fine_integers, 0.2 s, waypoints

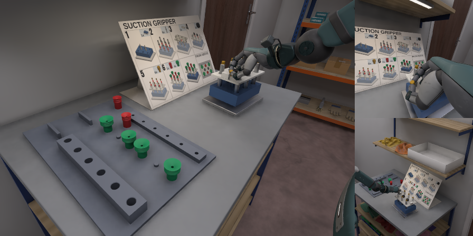R 535 -59 140, 56 32 -77, 68 -70 20, 2, tips 18 34 106, 18 57 108, 7 44 68. Base. Camera 224 507 365, 57 -62 -54, -71 -70 5
53525,-5918,14003,-26406,-11822,-10446,159,1759,3382,10634,1845,5682,10793,658,4402,6778,0,0,0

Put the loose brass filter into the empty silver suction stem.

53155,-9098,16003,-26087,-8071,-12295,38,1759,3495,10489,1852,5537,10622,652,4402,6766,13,-1,9
